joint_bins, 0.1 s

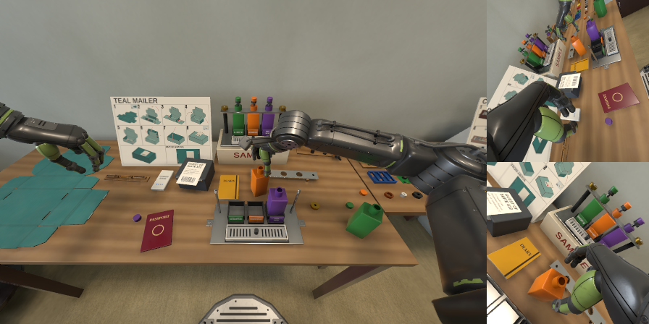R joints 89 34 -83 110 60 -77 60, 502 -59 149, 0 0 -100, 95 30 0, 69, tips 15 4 125, 24 88 125, 6 88 125, -10 40 66, -21 39 60. L joints 97 84 -75 95 121 -86 -46, 399 399 237, 0 0 -100, -47 88 -1, 14, tips 15 -32 124, 23 -61 126, 7 -61 125, -10 -40 66, -21 -39 59. Torso joints 356. Base. Head 0 43. Camera 105 2 530, 73 0 -68, 0 -100 0

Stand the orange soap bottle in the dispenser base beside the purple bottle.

124 128 126 128 123 131 129 162 128 128 128 128 127 128 128 127 128 128 128 128 128 128 128 128 128 128 128 128 128 128 37 128 128 128 128 128 128 128 128 128 128 128 128 128 128 128 128 128 128 128 128 128
